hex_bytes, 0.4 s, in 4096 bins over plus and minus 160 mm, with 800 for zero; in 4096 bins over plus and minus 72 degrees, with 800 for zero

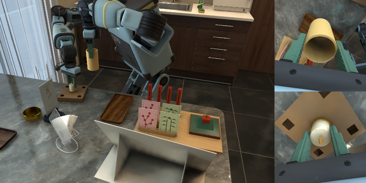R -374 702 1174, -3 100 -5, -87 0 49, 36. L -205 425 1009, -1 100 0, -6 0 100, 54. Base. Camera 783, 1 53 85, 100 -3 0

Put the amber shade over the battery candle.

8028017AE800800800C1A800800800800800800998800800800
